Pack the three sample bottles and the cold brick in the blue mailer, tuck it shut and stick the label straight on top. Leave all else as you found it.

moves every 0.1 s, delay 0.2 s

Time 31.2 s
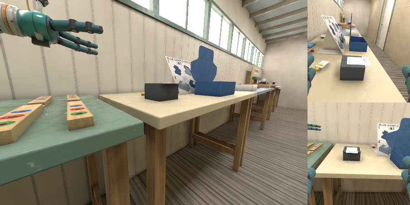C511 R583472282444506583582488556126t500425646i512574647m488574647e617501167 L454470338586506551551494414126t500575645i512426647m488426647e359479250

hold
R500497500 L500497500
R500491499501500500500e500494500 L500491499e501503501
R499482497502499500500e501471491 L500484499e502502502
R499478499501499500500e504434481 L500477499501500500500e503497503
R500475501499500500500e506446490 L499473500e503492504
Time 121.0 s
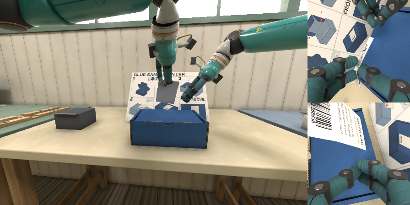C511 R529516350440579514523500597000t500495645i512504647m488505646e604477278 L510500343510571570518568429000t500506644i512491646m488492646e429464306

hold
Lt500499500
hold
hold
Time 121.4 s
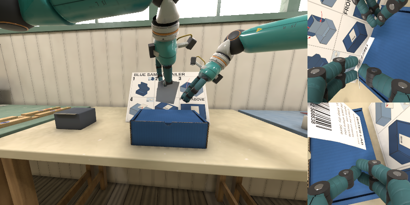C511 R529516350440579514523500597000t500495645i512504647m488505646e604477278 L510500343510571570518568429000t500507644i512491646m488492646e429464306

hold
hold
hold
hold
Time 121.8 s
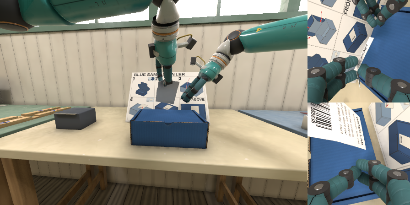C511 R529516350440579514523500597000t500495645i512504647m488505646e604477278 L510500343510571570518568429000t500506644i512491646m488492646e429464306

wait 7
L500507500499499496500
L500513500499499493500
L500515500499499492500
L500513500499499492500
L500508500499500495500
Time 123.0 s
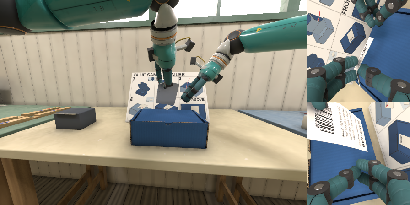C511 R529516350440579514523500597000t500495645i512504647m488505646e604477278 L510504343514571569523565428000t500506644i512491646m488492646e427468306

hold
Lt500499499
hold
hold
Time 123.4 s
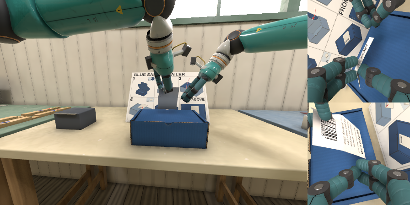C511 R529516350440579514523500597000t500495645i512504647m488505646e604477278 L510506343518571568527563427000t500506644i512491646m488492646e425470306

hold
hold
hold
Lt500501500
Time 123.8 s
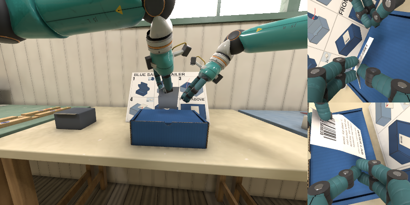C511 R529516350440579514523500597000t500495645i512504647m488505646e604477278 L510507343518571568527563427000t500505643i512491646m488492646e425470306

Lt500501501
hold
hold
hold
